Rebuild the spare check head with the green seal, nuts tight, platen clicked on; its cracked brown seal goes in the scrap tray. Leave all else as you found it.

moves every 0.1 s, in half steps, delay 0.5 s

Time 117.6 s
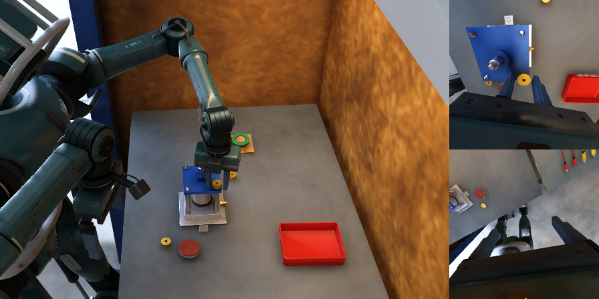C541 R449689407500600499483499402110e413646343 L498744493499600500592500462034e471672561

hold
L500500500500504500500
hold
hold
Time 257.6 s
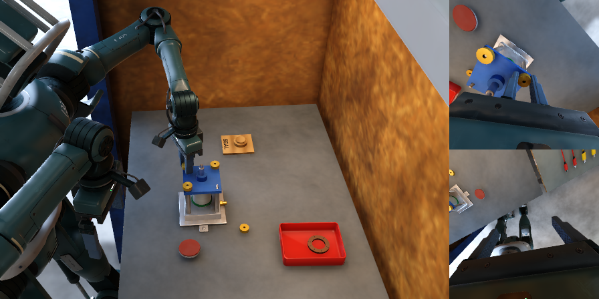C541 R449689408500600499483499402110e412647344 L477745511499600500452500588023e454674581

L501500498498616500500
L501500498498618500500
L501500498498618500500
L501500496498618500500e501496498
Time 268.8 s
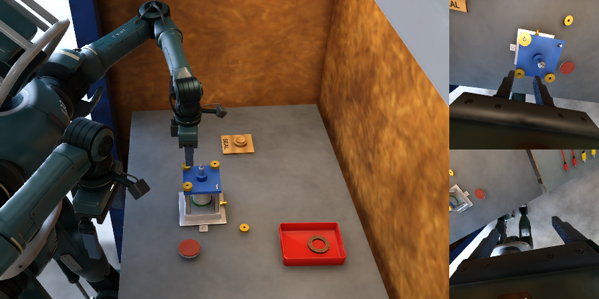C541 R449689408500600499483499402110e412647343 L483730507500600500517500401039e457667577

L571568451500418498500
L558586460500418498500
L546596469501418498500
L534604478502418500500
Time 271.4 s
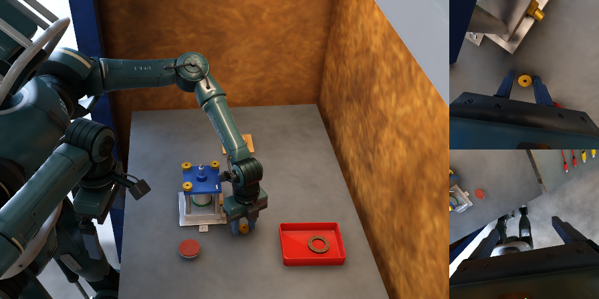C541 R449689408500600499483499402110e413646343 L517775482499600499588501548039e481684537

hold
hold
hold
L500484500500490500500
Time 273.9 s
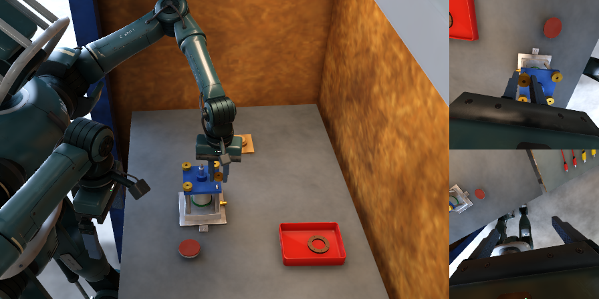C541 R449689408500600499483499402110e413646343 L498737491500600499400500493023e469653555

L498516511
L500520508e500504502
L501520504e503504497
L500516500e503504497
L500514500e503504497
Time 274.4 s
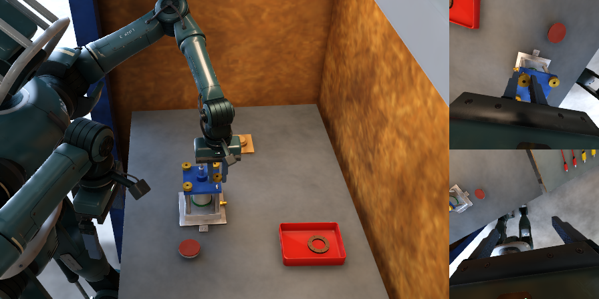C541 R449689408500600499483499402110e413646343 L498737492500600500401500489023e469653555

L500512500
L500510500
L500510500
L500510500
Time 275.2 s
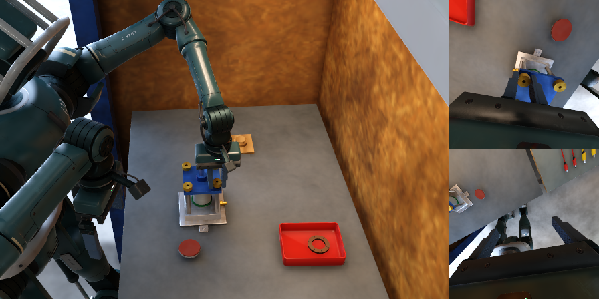C541 R449689408500600499483499402110e413646343 L498744493500600500401500489023e471655555

L500504500498592500500e501524512
L500504500500610500500e502534516
L500504500500612500500
L500504500498614500500
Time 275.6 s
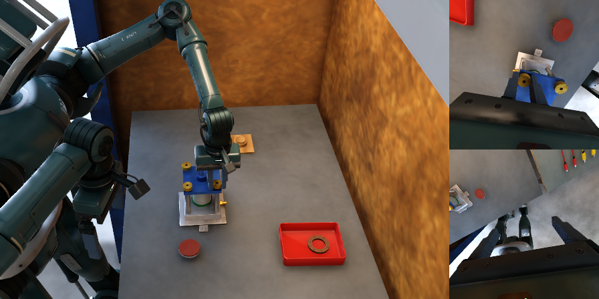C541 R449689408500600499483499402110e413646343 L498744493500600500401500489023e471655554

L502504500498614500500
L502504500500614500500e501508504
L502504500500614500500
L502504500500614500500
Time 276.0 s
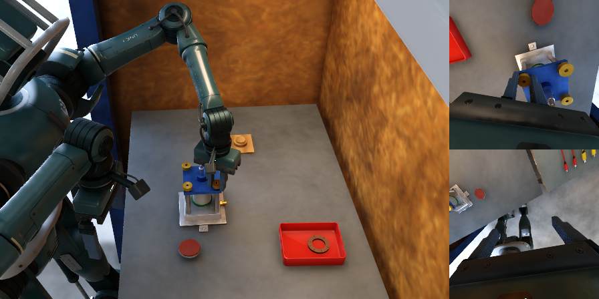C541 R449689408500600499483499402110e413646343 L498744493500600500419500558023e471660557

L502504500500614500500
L501504498500614502500e502506500
L501504498500612502500
L501504498498612500500
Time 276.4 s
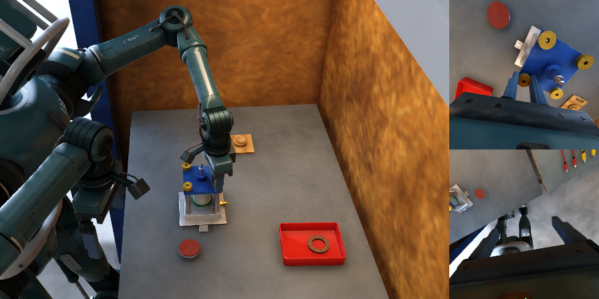C541 R449689408500600499483499402110e413646343 L498745493500600500499500600023e471663558

L501504498498614500500e500506502
L501504498498614500500
L501504496498614500500
L501502496499614502500
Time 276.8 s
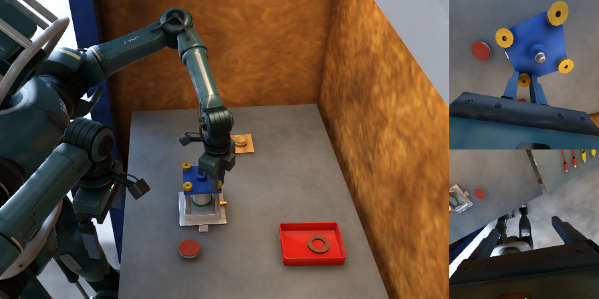C541 R449689408500600499483499402110e413646343 L498745493500600500566500575023e471664559

L501502496499614502500e500506502
L499502496498614500500
L499502496499614502500
L499502496499614502500e501502498
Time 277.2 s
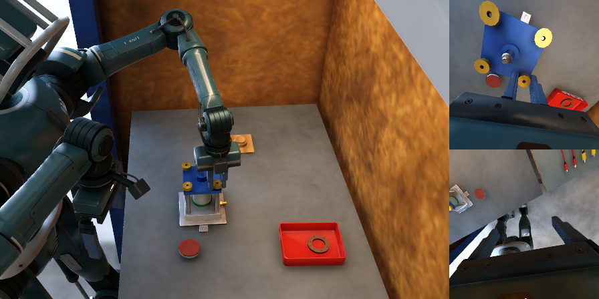C541 R449689408500600499483499402110e413646343 L498745494500600500600500502023e471666560

L499502496498614500500
L500502498500614500500
L498502499500614502500
L498502499499614502500
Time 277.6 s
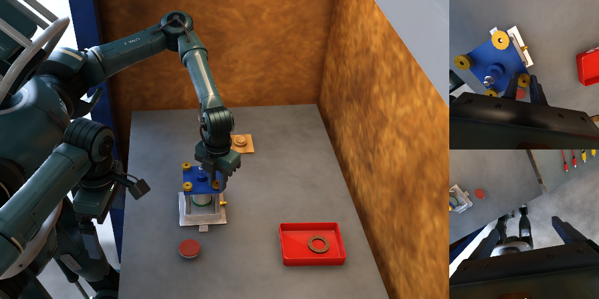C541 R449689408500600499483499402110e413646343 L499745493500600500569500427023e471667560

L498502499500614502500e501502498
L498502499500612502500
L498502500500604502500
L498502500500566502500
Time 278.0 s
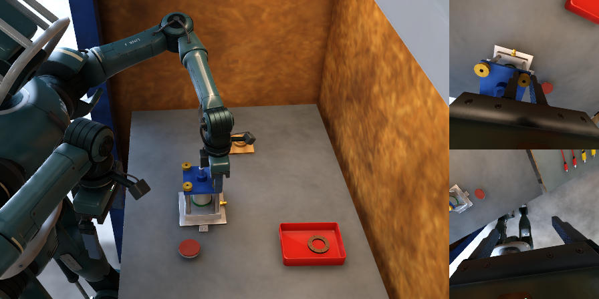C541 R449689408500600499483499402110e413646343 L499745493500600500492500400023e471668560

L500502500500524502500
hold
hold
L500502500500500502511
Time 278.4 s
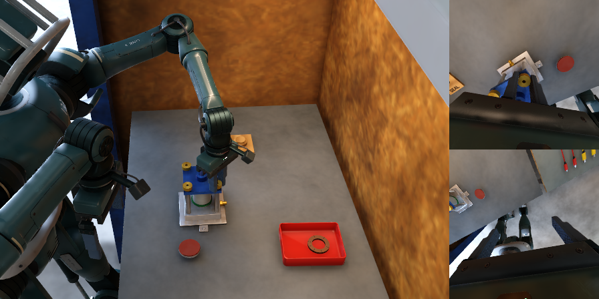C541 R449689408500600499483499402110e413646343 L498745493500600500422500437023e471669561

hold
L500502498
hold
L500500500500492500500
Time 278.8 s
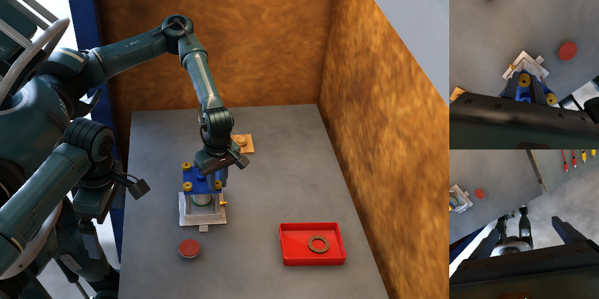C541 R449689408500600499483499402110e413646343 L498745493500600500416500446023e471669561

L500500500500452500500e499494502
L500500500500410500500
L500498500500388500500
L500500500502384500500e501492496
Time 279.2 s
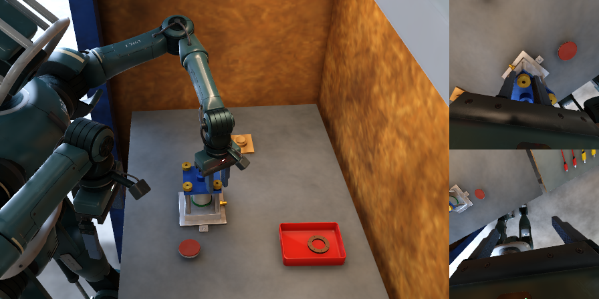C541 R449689408500600499483499402110e413646343 L498745493499600500416499446034e471670560

L500500500502384500500
L502500500500384498500
L500500500500384498500e500492498
L500500500500386500500
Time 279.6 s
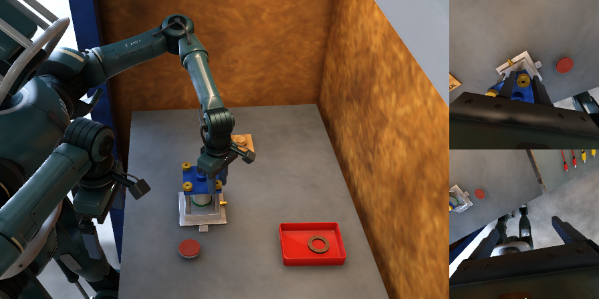C541 R449689408500600499483499402110e413646343 L498745493499600499457499410034e471669560

L500500500500386500500
L500500500500384500500
L500500500500384500500e500492498
L500500500500384500500
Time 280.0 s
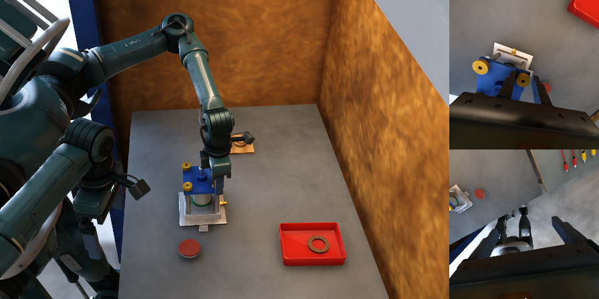C541 R449689408500600499483499402110e413646343 L498745493500600500540500408034e471667560

L500500500500384500500
L500500500500384500500e500492498
L500500500500384500500
L500500500502386500500
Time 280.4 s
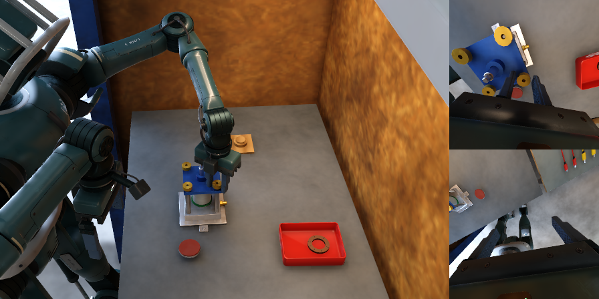C541 R449689408500600499483499402110e413646343 L498745493500600500598500480034e471666559

L500500500502386500500e500490498
L500500500500384500500
L500500498500384500500
L500500500500384500500e501490494
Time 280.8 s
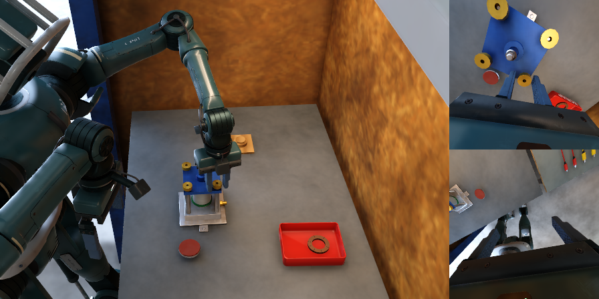C541 R449689408500600499483499402110e413646343 L498745493500600499585501553034e471665559

L500500500500384500500
L500500500500394500500
L500500500500432500500
hold
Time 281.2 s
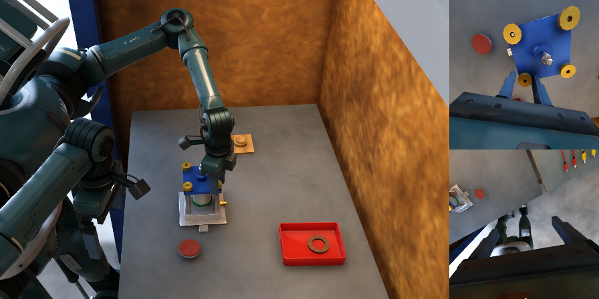C541 R449689408500600499483499402110e413646343 L498745493499600499516501599034e471664558

hold
hold
L500500500500500500466
hold
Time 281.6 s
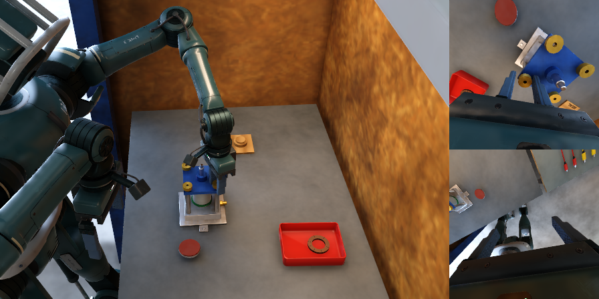C541 R449689408500600499483499402110e413646343 L498745493500600499446501584034e471662558

hold
hold
hold
hold
L501500498500526500500
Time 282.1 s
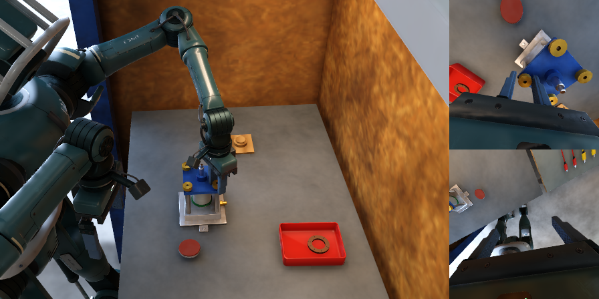C541 R449689408500600499483499402110e413646343 L498745493499600499446500584024e471662558

L501500498500572500500e501500498
L501500498500604500500
L501500498500616500500
L501500496500618500500
L501500496498618500500e500508502
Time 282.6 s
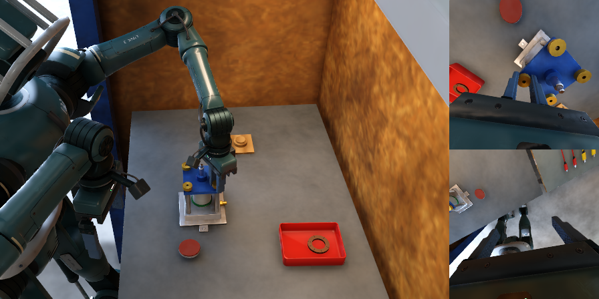C541 R449689408500600499483499402110e413646343 L498745493499600499452500588023e471662558

L501500496498616500500
L501500496498616500500
L501500496498618500500e501502498
L501500496498618500500
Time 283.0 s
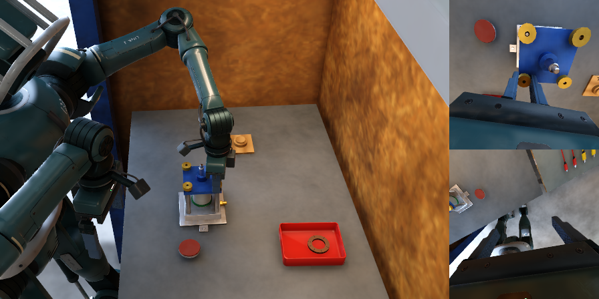C541 R449689408500600499483499402110e413646343 L498745493500600500540500592023e471664559

L501500496498618500500
L501500496499616502500
L501500496499618502500
L501498496499618502500e501502498
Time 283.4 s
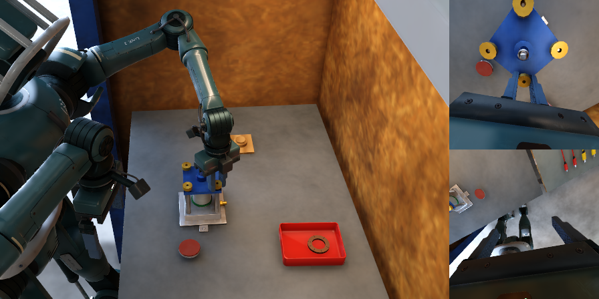C541 R449689408500600499483499402110e413646343 L498745493500600500591500540023e471665559

L501498496499618502500
L499498496498618500500
L499498496498616500500
L499498496500616502500
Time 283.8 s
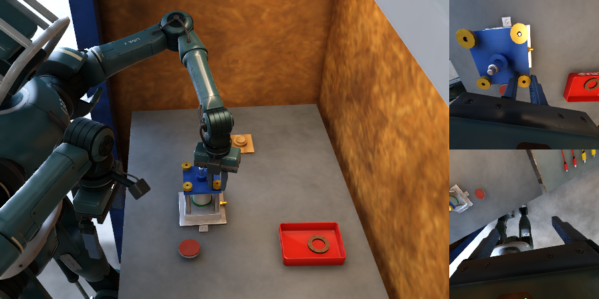C541 R449689408500600499483499402110e413646343 L498745493500600500590500457023e471667560

L499498496500618502500e501498498
L499498496499618502500
L499498496499618502500
L500498498498616500500
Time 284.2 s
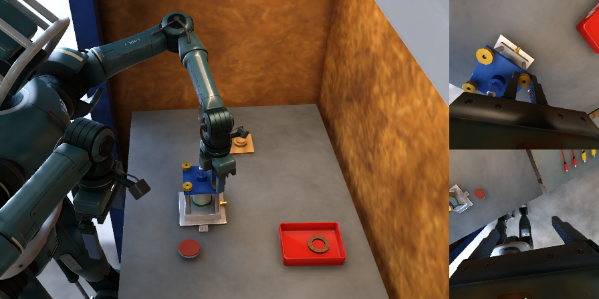C541 R449689408500600499483499402110e413646343 L498745493500600500527500404023e471668560

L500498498498592500500
L500498498500546500500
hold
hold
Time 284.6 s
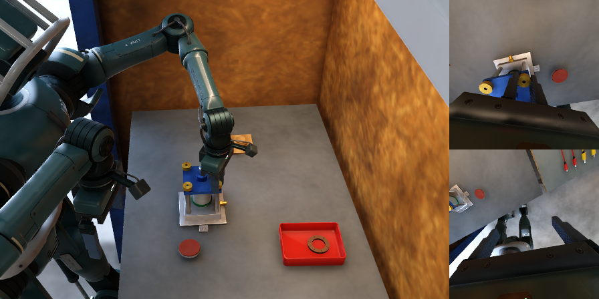C541 R449689408500600499483499402110e413646343 L498745493499600500445500417023e471669560

L500498498498498500511
hold
hold
hold
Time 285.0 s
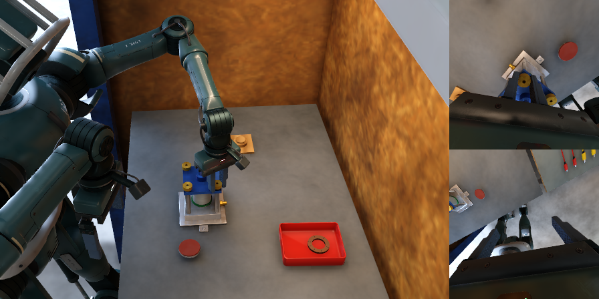C541 R449689408500600499483499402110e413646343 L498745493500600500415500447023e471670561

L500502500502492500500e503492493
L500500500502454500500e501488496
L500498500500410500500
L500500500500388500500
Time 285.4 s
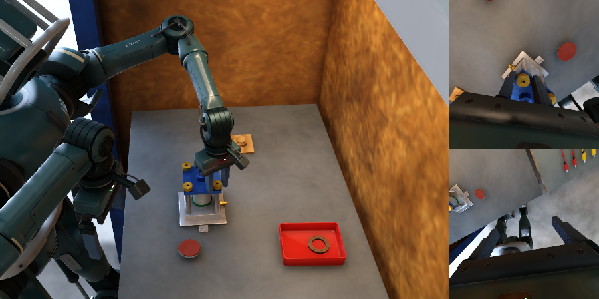C541 R449689408500600499483499402110e413646343 L498745493500600499416499446034e471670561

L500502500500386500500
L500500500500386500500e500492498
L500500500500384500500
L500500500500384500500
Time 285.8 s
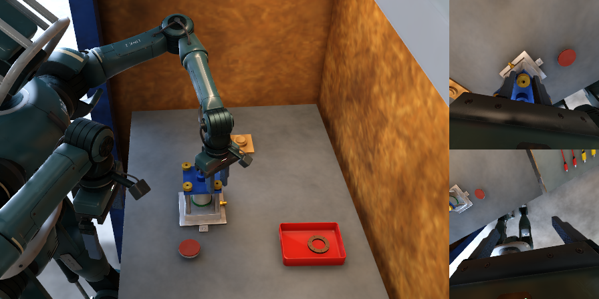C541 R449689407500600499483499402110e413646343 L498745493500600500439500421034e471668560

L500500500500384500500e501494496
L500500500500384500500
L500500500500384500500
L500500500500384500500e501494496
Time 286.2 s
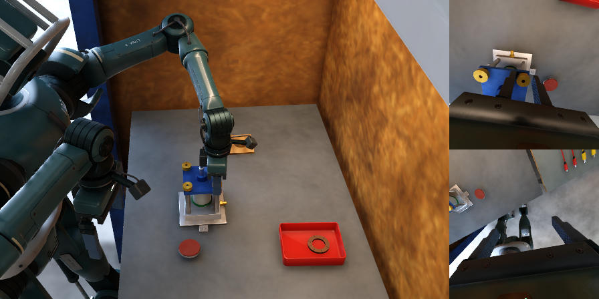C541 R449689408500600499483499402110e413646343 L498745493500600500530500404034e471668560

L500500500500384500500
L500500500500384500500
L500500500502386500500e500492498
L500500500502386500500
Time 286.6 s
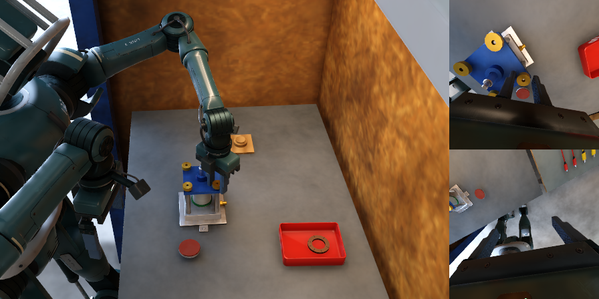C541 R449689408500600499483499402110e413646343 L498745493499600499587500450034e471667560

L500498500500384500500
L500500500500384500500e500490498
L500500500500384500500
L500500500502384500500
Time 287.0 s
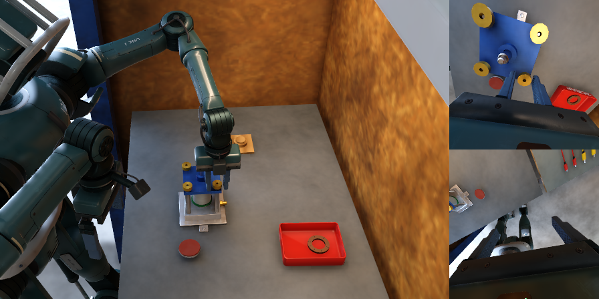C541 R449689408500600499483499402110e413646343 L498745493499600500590501543034e471666559

L500500500502386500500e501488494
L500500500500386500500
L500500500500392500500
L500500500500432500500
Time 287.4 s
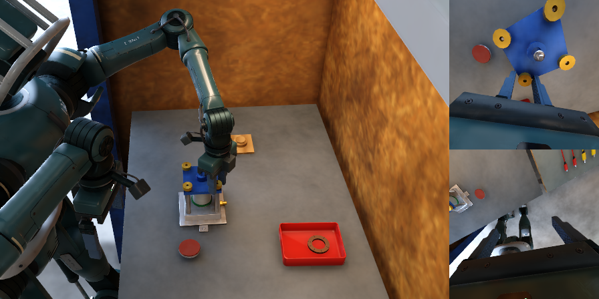C541 R449689408500600499483499401110e413646343 L498745493499600499537501593034e471664558

L500500500500474500500
L500500500
hold
L500500500500502500466
